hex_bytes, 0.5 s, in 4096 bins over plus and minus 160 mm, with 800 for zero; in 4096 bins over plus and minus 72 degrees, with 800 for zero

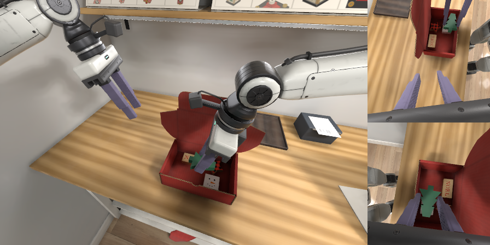R 52 363 239, -25 96 8, 30 0 95, 43. L -152 265 355, 34 94 0, 0 0 -100, 44. Base. Head 0 42. Camera 494, 0 67 74, 100 0 0

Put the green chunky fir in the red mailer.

84689AC868087FA7E8BF8800800800800800800A89800800800800800
